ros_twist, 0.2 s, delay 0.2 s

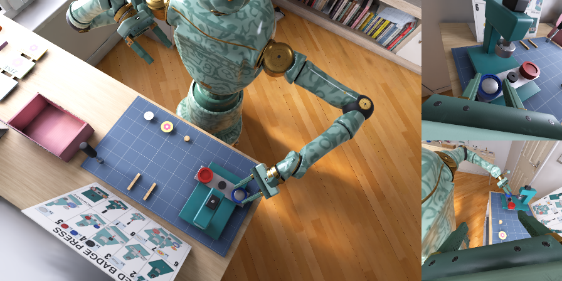R 335 -95 1141, 11 87 -48, 93 8 36, 110. L 546 359 918, 70 -48 -54, -56 -83 0, 47. Base. Camera 760 278 1815, -34 -11 -93, -49 87 8

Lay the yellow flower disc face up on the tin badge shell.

right_twist: {linear: {x: 0.000, y: 0.000, z: 0.000}, angular: {x: 0.00, y: 0.00, z: 0.00}}
right_gripper: {position: 0.110}
left_twist: {linear: {x: -0.026, y: -0.041, z: 0.037}, angular: {x: 0.00, y: 0.01, z: -0.13}}
left_gripper: {position: 0.047}
cmd_vel: {linear: {x: 0.000, y: 0.000}, angular: {z: 0.00}}
